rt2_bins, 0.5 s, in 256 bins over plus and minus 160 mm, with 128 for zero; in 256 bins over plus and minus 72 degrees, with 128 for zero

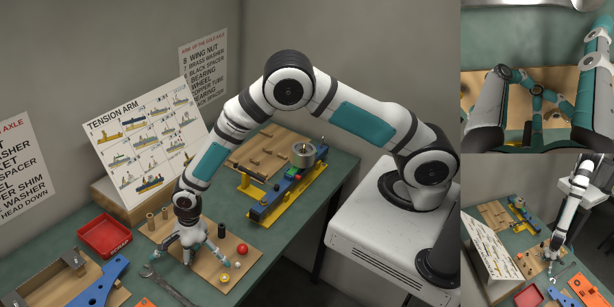R 518 292 7, 0 -1 -100, 54 -84 1, 23, tips 0 -21 133, 108 -35 133, 10 15 134, -11 15 133, -113 -37 129. Base. Camera -17 802 953, 49 -62 -61, -78 -63 2

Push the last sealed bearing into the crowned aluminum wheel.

0 128 128 128 128 128 128 244 128 130 126 124 129 132 128 127 126 128 127 127 132 129 132 128 128 128
